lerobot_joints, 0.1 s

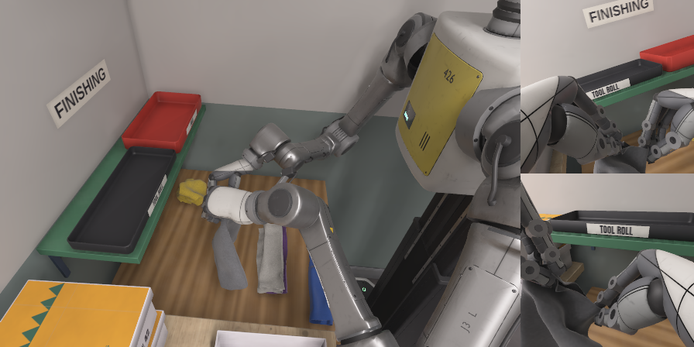R joints 16 14 -44 113 5 -59 67, 562 51 280, 8 61 -79, 99 2 12, 0, tips 17 44 135, 27 56 136, 6 51 135, -11 51 131. L joints 18 42 -46 133 2 -64 75, 548 111 349, 26 -40 -88, -96 3 -29, 0, tips 17 -41 136, 26 -53 135, 7 -54 137, -11 -51 131. Torso joints 937. Base. Camera 437 574 885, 3 -75 -66, -100 -8 4
{"right_j1.pos": 15.9, "right_j2.pos": 14.0, "right_j3.pos": -44.2, "right_j4.pos": 113.3, "right_j5.pos": 4.5, "right_j6.pos": -59.3, "right_j7.pos": 67.3, "right_grip.pos": 0, "right_thumb_x.pos": 17.3, "right_thumb_y.pos": 43.9, "right_thumb_z.pos": 135.3, "right_index_x.pos": 27.1, "right_index_y.pos": 55.7, "right_index_z.pos": 136.1, "right_middle_x.pos": 6.3, "right_middle_y.pos": 51.0, "right_middle_z.pos": 134.8, "right_ring_x.pos": -11.0, "right_ring_y.pos": 51.4, "right_ring_z.pos": 131.4, "left_j1.pos": 18.1, "left_j2.pos": 42.2, "left_j3.pos": -46.4, "left_j4.pos": 132.7, "left_j5.pos": 1.8, "left_j6.pos": -64.2, "left_j7.pos": 74.8, "left_grip.pos": 0, "left_thumb_x.pos": 16.8, "left_thumb_y.pos": -40.8, "left_thumb_z.pos": 135.5, "left_index_x.pos": 26.1, "left_index_y.pos": -52.9, "left_index_z.pos": 135.4, "left_middle_x.pos": 6.6, "left_middle_y.pos": -54.0, "left_middle_z.pos": 136.8, "left_ring_x.pos": -11.2, "left_ring_y.pos": -51.3, "left_ring_z.pos": 131.3, "t1.pos": 937.4, "forward.pos": 0.0, "left.pos": 0.0, "turn_left.pos": 0.0}

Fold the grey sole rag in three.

{"right_j1.pos": 16.4, "right_j2.pos": 15.1, "right_j3.pos": -44.5, "right_j4.pos": 116.3, "right_j5.pos": 1.4, "right_j6.pos": -63.5, "right_j7.pos": 66.7, "right_grip.pos": 0, "right_thumb_x.pos": 20.1, "right_thumb_y.pos": 64.6, "right_thumb_z.pos": 126.9, "right_index_x.pos": 22.3, "right_index_y.pos": 42.1, "right_index_z.pos": 130.3, "right_middle_x.pos": 5.8, "right_middle_y.pos": 47.5, "right_middle_z.pos": 132.2, "right_ring_x.pos": -11.0, "right_ring_y.pos": 51.4, "right_ring_z.pos": 131.4, "left_j1.pos": 15.9, "left_j2.pos": 42.5, "left_j3.pos": -44.6, "left_j4.pos": 131.7, "left_j5.pos": 4.2, "left_j6.pos": -60.1, "left_j7.pos": 76.7, "left_grip.pos": 0, "left_thumb_x.pos": 19.9, "left_thumb_y.pos": -63.3, "left_thumb_z.pos": 127.4, "left_index_x.pos": 22.5, "left_index_y.pos": -42.3, "left_index_z.pos": 131.4, "left_middle_x.pos": 5.9, "left_middle_y.pos": -45.9, "left_middle_z.pos": 132.8, "left_ring_x.pos": -11.2, "left_ring_y.pos": -51.7, "left_ring_z.pos": 131.2, "t1.pos": 937.8, "forward.pos": 0.0, "left.pos": 0.0, "turn_left.pos": 0.0}
